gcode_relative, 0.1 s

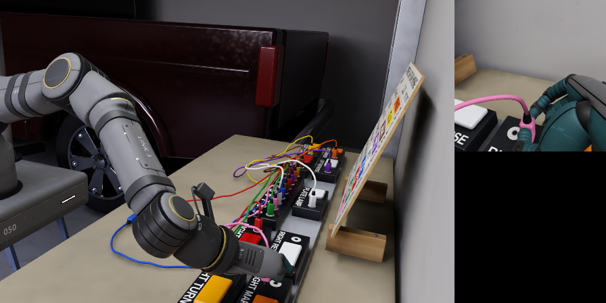R 661 0 70, -1 71 -70, 100 1 0, 3, tips 14 27 91, 15 49 93, 6 37 54. Base. Camera 773 -548 432, -32 90 -29, 94 35 6

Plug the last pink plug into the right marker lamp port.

G91 G1 X2.8 Y6.3 Z-1.0 A0.0 B0.0 C0.0 S0.0
